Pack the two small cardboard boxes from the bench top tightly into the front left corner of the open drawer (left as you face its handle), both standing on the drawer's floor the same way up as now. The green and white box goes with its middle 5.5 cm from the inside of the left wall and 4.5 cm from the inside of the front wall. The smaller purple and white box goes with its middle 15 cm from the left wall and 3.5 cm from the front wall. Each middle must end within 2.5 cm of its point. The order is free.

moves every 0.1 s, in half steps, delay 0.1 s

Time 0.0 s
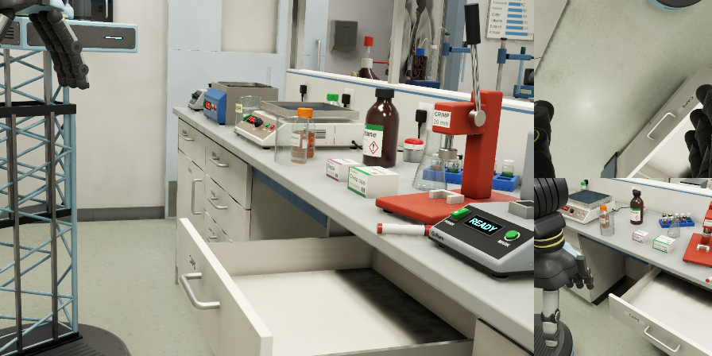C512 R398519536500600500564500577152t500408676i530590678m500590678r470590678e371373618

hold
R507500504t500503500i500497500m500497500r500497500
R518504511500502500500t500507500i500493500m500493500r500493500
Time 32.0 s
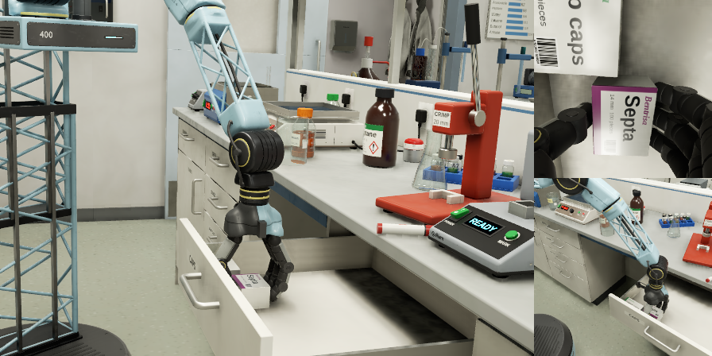C512 R497621566500600500595500532056t500459676i530538678m500538678r470539678e445464620

hold
hold
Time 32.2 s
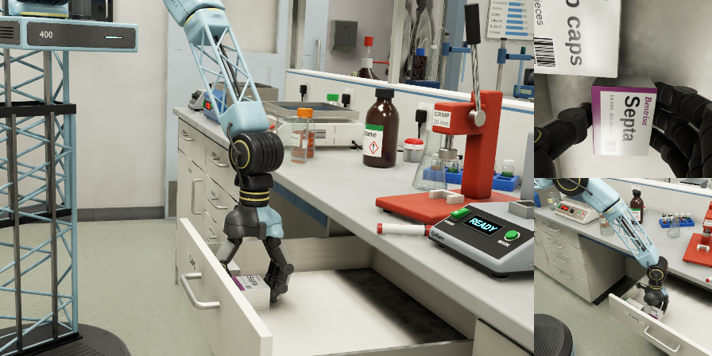C512 R497622566500600500595500532056t500459676i530538678m500538678r470539678e445465620

Rt500504500i500498500m500498500r500498500
R500500502500500502500t500499500i500500501m500499500r500500501
R500498502498500508500i500501500m500501500r500501500
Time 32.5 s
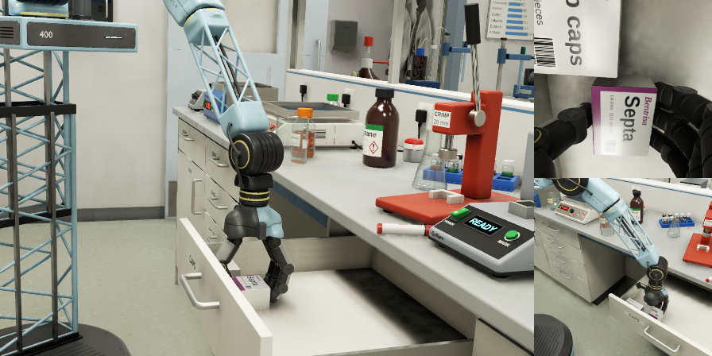C512 R497622566500600500595500532057t500459676i530539678m500538678r470539678e445465620

R501494502497500512500m500501500
R504490501494500517500t500499500i500501500m500501500r500501500
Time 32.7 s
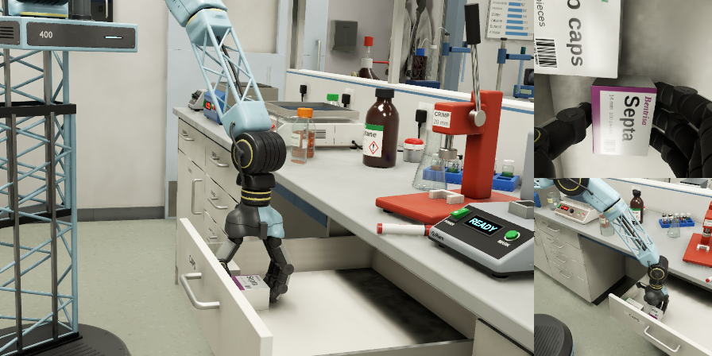C512 R497621566497600499595503532059t500457676i530539679m500539679r470539678e446465621

R506486501492500525500i500502500m500502500r500502500
R509482504490500531500t500495500i500505500m500505500r500505500
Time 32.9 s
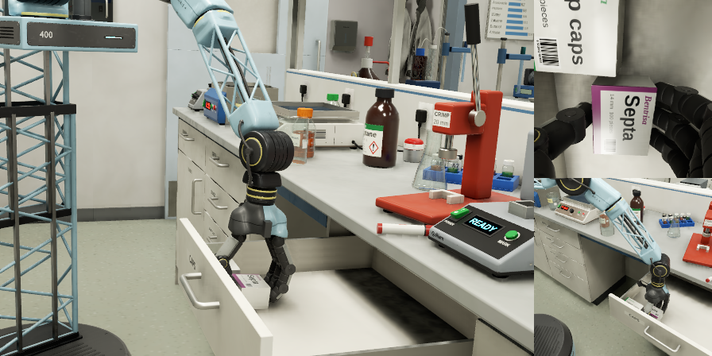C512 R497620566491600497594510532060t500457676i530540679m500540679r470540678e448467625

R512480503487500534500t500494500m500505500
R510480502487500536500
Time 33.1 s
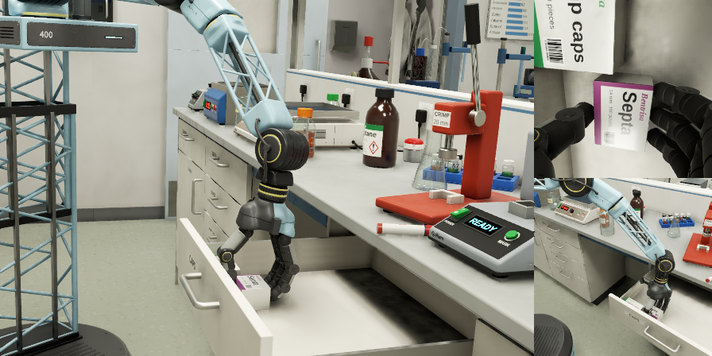C512 R498618566480598494592521532064t500455676i530542679m500542679r470542678e452471630

R509482504487500534500t500498500
R505488503492500523500
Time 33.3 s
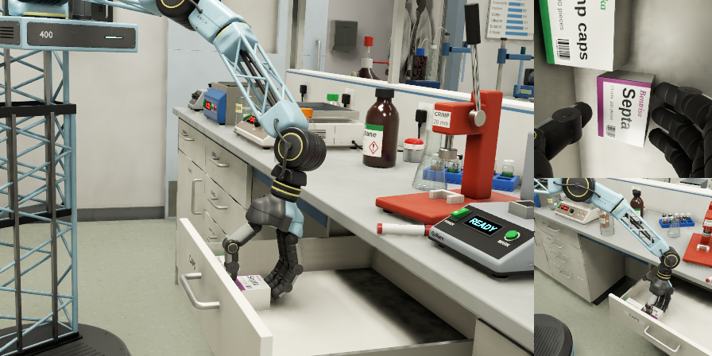C512 R499616566468594490589534530069t500452676i530544678m500544678r470544678e454478635

Rt500501500
hold
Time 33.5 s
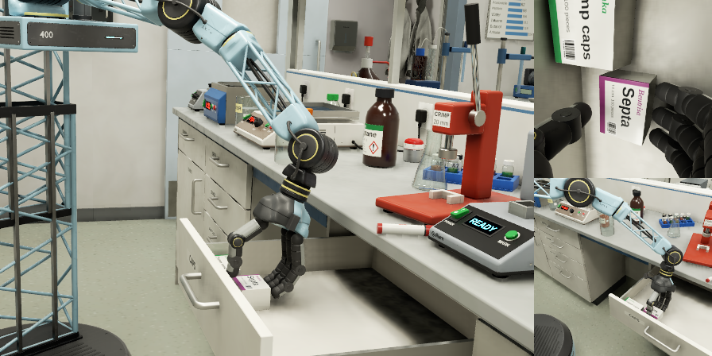C512 R500615566462591487586541530069t500452676i530544678m500545678r470544678e455485638

hold
R494500499497500503500t500502500i500498500m500498500r500498500
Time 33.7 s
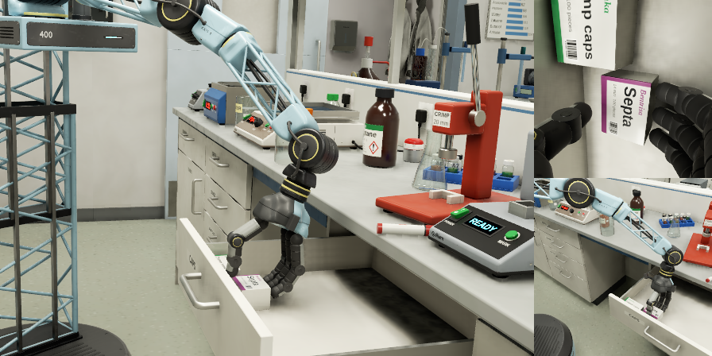C512 R499615566461591487586541530069t500452676i530544678m500545678r470545678e455486638

R488500497496500507500t500505500i500494500m500494500r500495500
R485500494498500510500t500508500i500491500m500491500r500491500
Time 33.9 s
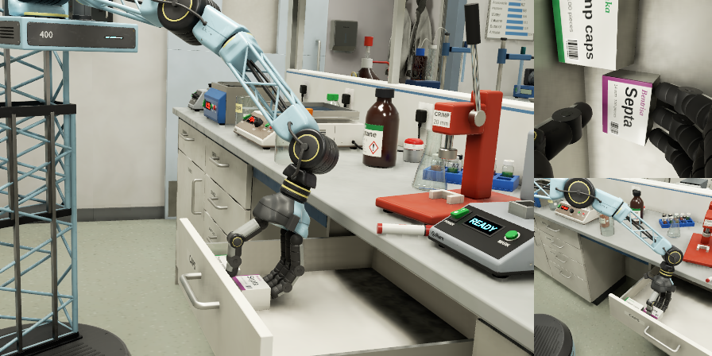C512 R499615566460591486586542529068t500453676i530544678m500544679r470544678e455486638

R485500494498500510500t500511500i500489500m500489500r500489500
R485502494496500509500t500512500i500494500m500494500r500489500
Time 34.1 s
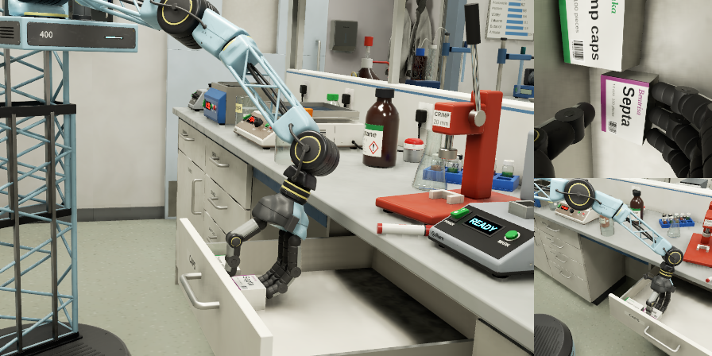C512 R497615566457589486584545529059t500457676i530539679m500539679r470539678e454488638

R484502496496500509500t500505500i500494500m500494500r500495500
R484502496498500510500t500505500i500495500m500495500r500496500
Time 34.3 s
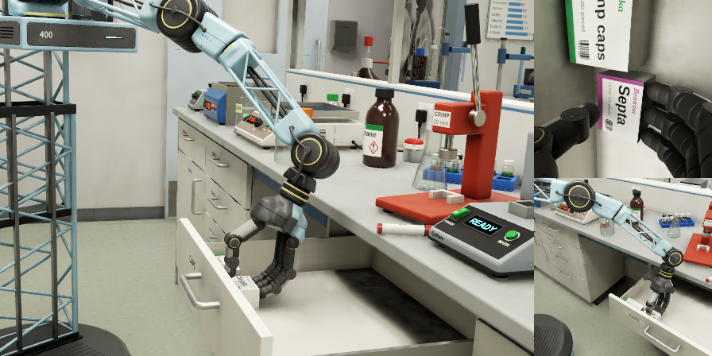C512 R495615565454587484583548528048t500463676i530534679m500535679r470533678e454490638

R485500494498500510500t500502499i500498499m500498499r500500499
R483502494496500509500t500506499i500497499m500497499r500497500
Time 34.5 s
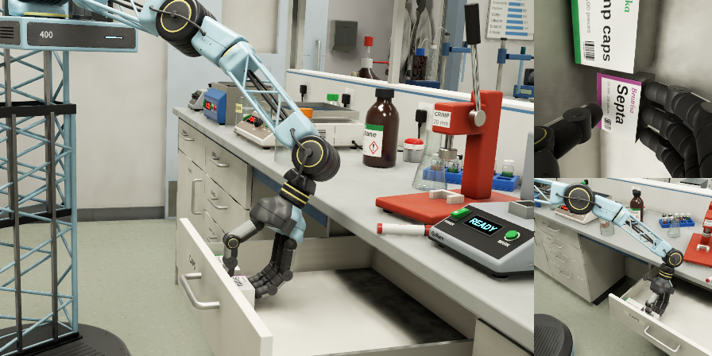C512 R494615565451586484581551528043t500465676i530532679m500532679r470532678e454492639

R483502494496500507500t500506498i500497499m500497499r500497499
R483502496499500506500
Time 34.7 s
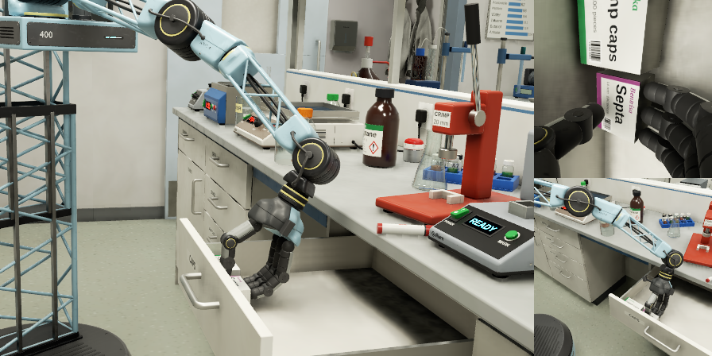C512 R492616564449584482580554527040t500467675i530531678m500531678r470531678e453495639

R481502495t500506498i500496499m500496499r500496499
R486500497t500498501i500500501m500500501r500500501
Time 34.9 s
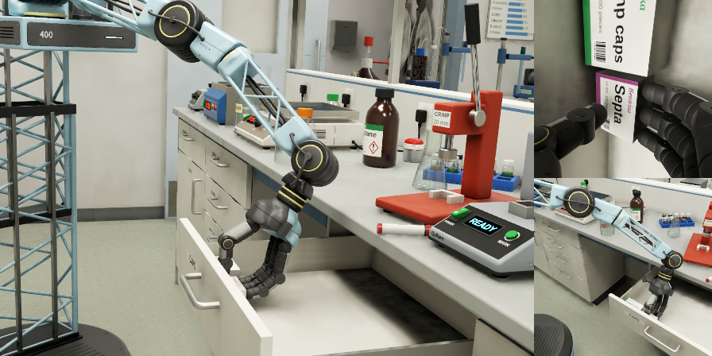C512 R490616563447583482579556527036t500470674i530529678m500529678r470529677e453495639

Ri500501501m500501501r500501501
hold
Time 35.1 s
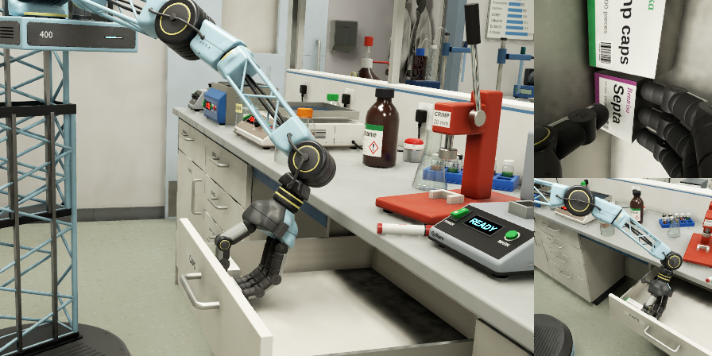C512 R489616563447583482579556527034t500471674i530529678m500529678r470529678e453494639

R500500500
R500498500t500498501i500502500m500502500r500502500
R502490500t500494501i500505500m500505500r500505500
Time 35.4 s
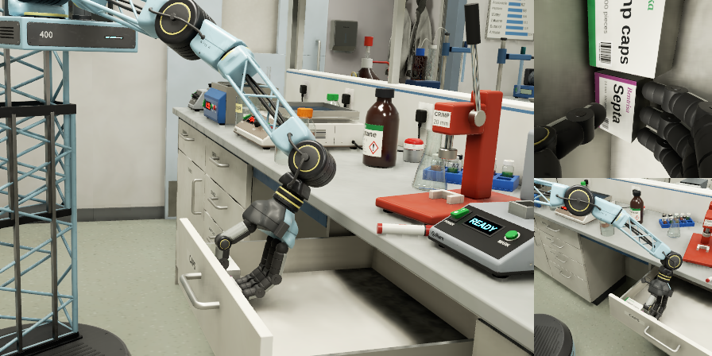C512 R489616563447583482579556527038t500468675i530530678m500530678r470529678e453494639

R508476502t500491500i500508500m500508500r500509500
R514452503501500496500t500489500i500511500m500511500r500511500
